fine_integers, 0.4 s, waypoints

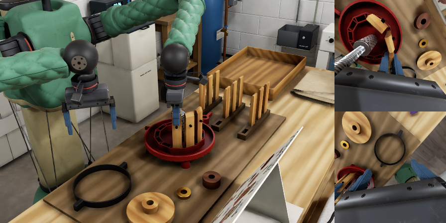R 767 -325 1095, 0 0 -100, -59 -81 0, 110. L 858 -71 1035, 1 0 -100, 60 -80 1, 11. Camera 1528 -812 1629, -60 63 -49, 73 68 -3
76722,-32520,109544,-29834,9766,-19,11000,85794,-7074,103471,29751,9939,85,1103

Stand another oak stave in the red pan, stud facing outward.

76749,-32522,109523,-29835,9773,-12,11000,85838,-7133,103415,29761,9944,55,2313
